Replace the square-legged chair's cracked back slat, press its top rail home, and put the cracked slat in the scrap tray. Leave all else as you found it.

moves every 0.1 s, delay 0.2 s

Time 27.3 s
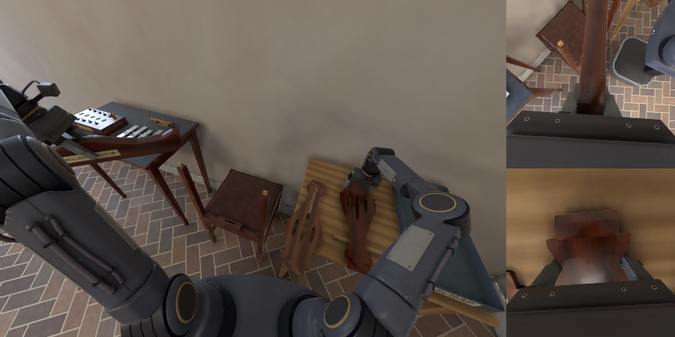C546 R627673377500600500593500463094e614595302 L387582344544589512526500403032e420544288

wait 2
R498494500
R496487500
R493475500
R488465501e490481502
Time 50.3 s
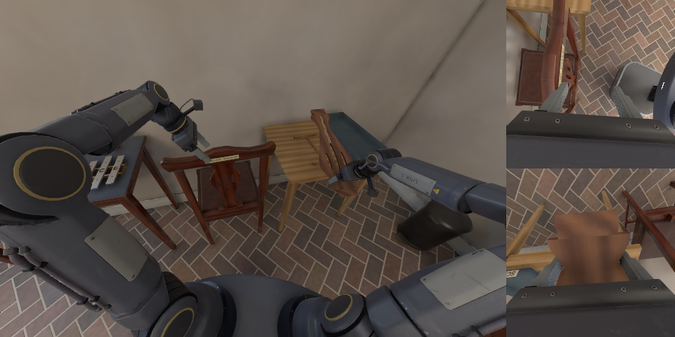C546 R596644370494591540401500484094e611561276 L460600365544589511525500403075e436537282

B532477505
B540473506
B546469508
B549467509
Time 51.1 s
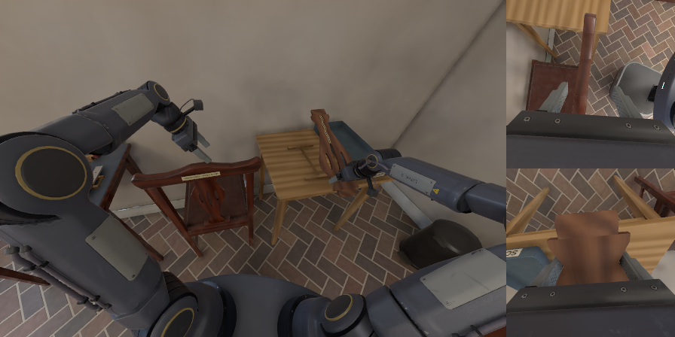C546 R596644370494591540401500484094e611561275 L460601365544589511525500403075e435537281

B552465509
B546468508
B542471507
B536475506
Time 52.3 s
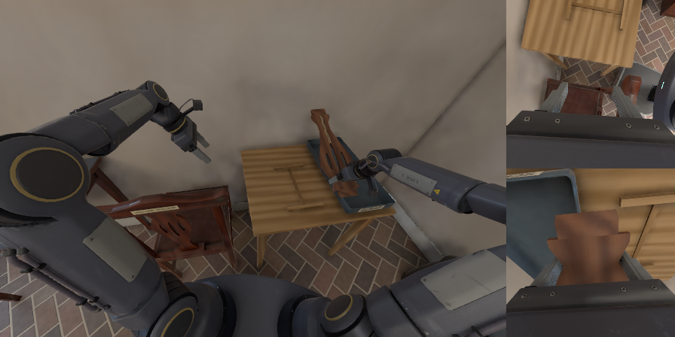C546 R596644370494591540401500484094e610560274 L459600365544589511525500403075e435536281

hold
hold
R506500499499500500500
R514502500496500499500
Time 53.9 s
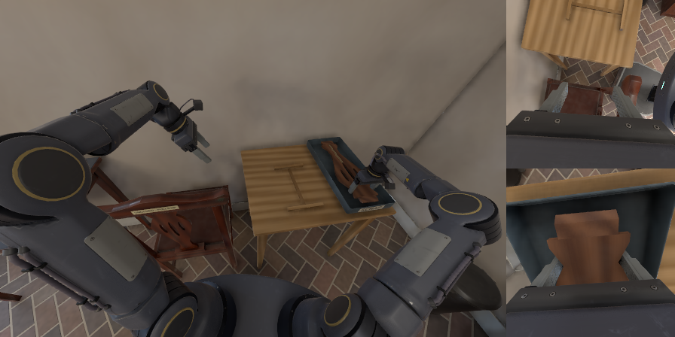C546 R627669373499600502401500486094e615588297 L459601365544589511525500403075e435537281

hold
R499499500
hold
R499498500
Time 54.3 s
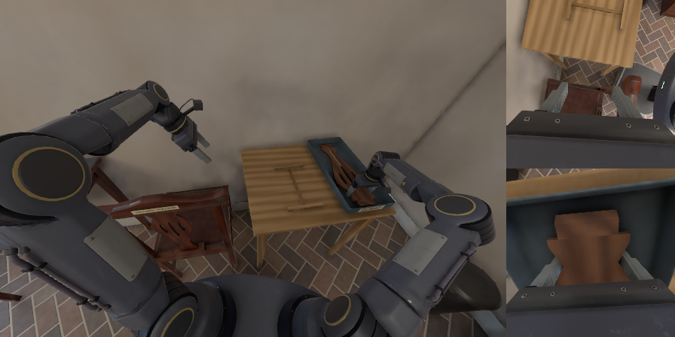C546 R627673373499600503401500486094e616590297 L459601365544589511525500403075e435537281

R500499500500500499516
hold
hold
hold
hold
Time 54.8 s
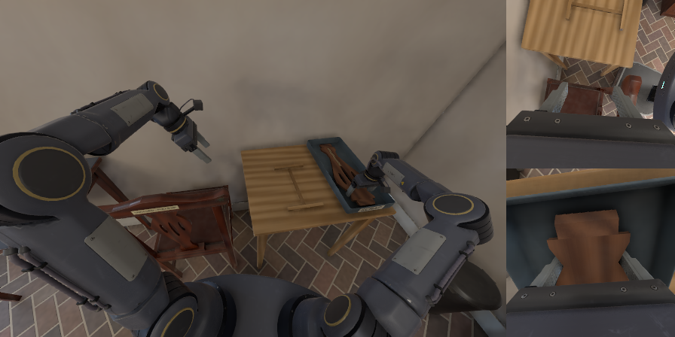C546 R628673373500600502401501486099e616590298 L459601365544589511525500403075e435537281

hold
R499495499
R499477499
R498457498
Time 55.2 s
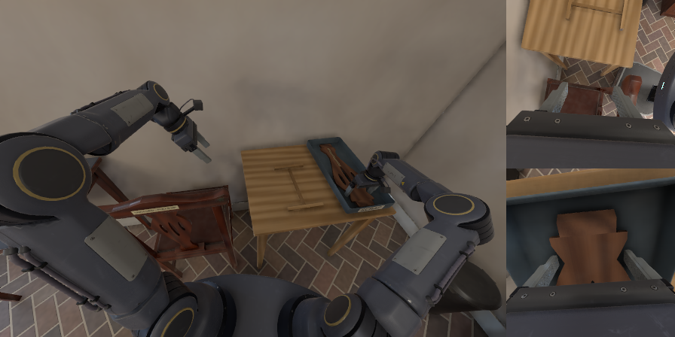C546 R628673373500600502401501486110e616590298 L459601365544589511525500403075e435537281

R494449491503500498500
R489454482506500497500
R484461472509500494500
R478467465512500492500
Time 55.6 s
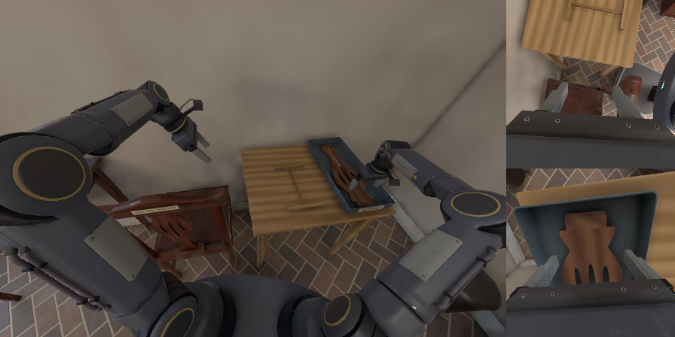C546 R626655370502600506401503486110e614580293 L459601365544589511525500403075e435537281

R475471461513500492500
R475472461513500493500
R475472460513500492500
R475472461513499492500
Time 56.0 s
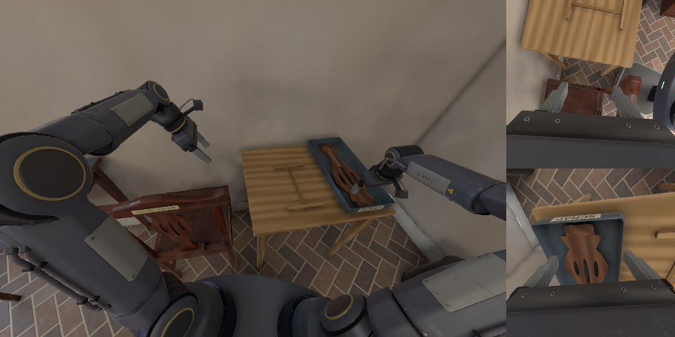C546 R617641356514596524402517488110e609558271 L459601365544589511525500403075e435537281

R480478469510499494500
R486484477507500496500
R493492488504500498500
hold
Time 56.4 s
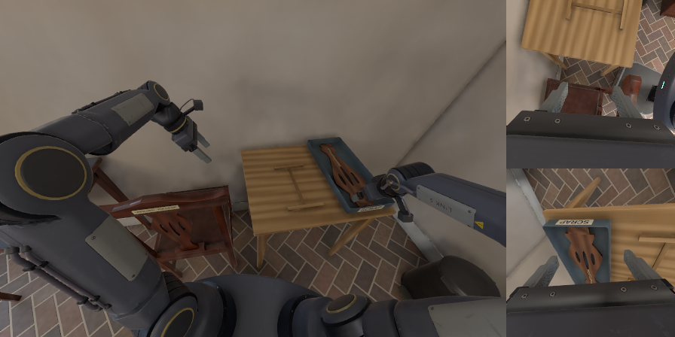C546 R608630341524588541405529492110e590540251 L460601365544589511525500403075e435537281

hold
hold
hold
hold
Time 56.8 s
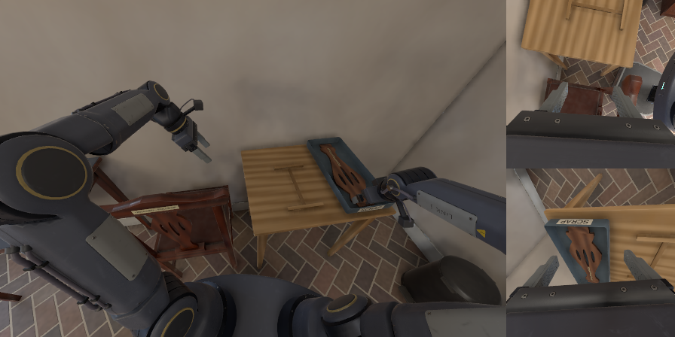C546 R607629339524587543405530492110e584538247 L459601365544589511525500403075e435537281

hold
hold
hold
hold
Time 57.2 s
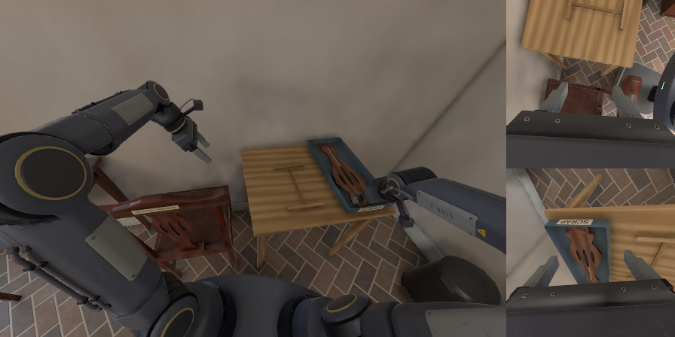C546 R607629339524587542405530492110e584538247 L460601365544589511525500403075e435537281

hold
hold
hold
hold
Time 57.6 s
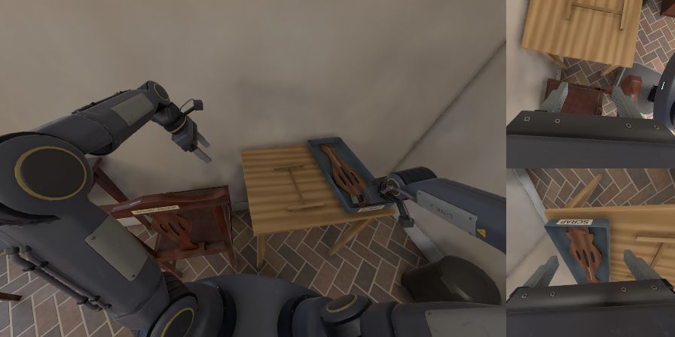C546 R607629339524587542405530492110e584538247 L460601365544589511525500403075e435537281

done
